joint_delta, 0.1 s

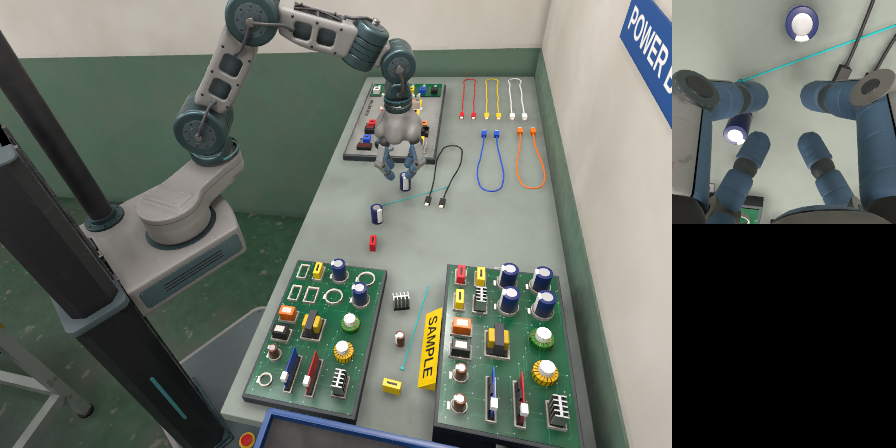R joints -22 62 30 92 1 58 49, 537 -217 914, 0 -1 -100, 0 -100 1, 41, tips 0 -30 158, 30 0 158, 0 30 157, -30 0 158. Torso joints 579. Base. Camera -80 -801 1531, 42 60 -68, 75 -65 -12

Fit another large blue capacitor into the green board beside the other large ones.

R486463552441492504507499t500500500i500500500m500500500r500500500 B500500500
